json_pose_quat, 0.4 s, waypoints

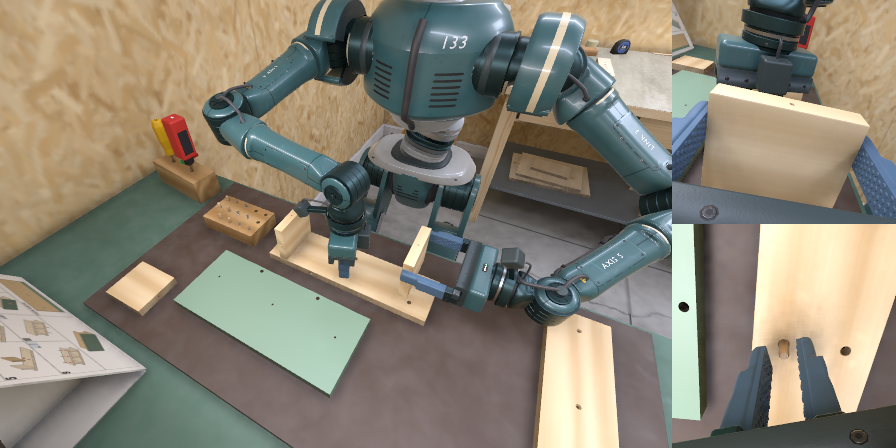R 407 -6 908, 0 -1 -100, -94 -34 0, 20. L 381 126 989, 1 -100 -1, -100 -1 -1, 100. Base. Camera 773 186 1429, -62 -36 -70, -48 88 -2
{"right": {"position": [0.407, -0.006, 0.908], "rotation": [0.003, 0.820, -0.573, 0.001], "gripper": 0.020}, "left": {"position": [0.381, 0.126, 0.989], "rotation": [0.494, 0.504, -0.503, 0.499], "gripper": 0.100}, "base": [0.000, 0.000, 0.000]}

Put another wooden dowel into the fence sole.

{"right": {"position": [0.408, -0.031, 0.982], "rotation": [0.003, 0.816, -0.578, -0.002]}, "left": {"position": [0.380, 0.126, 0.989], "gripper": 0.086}}
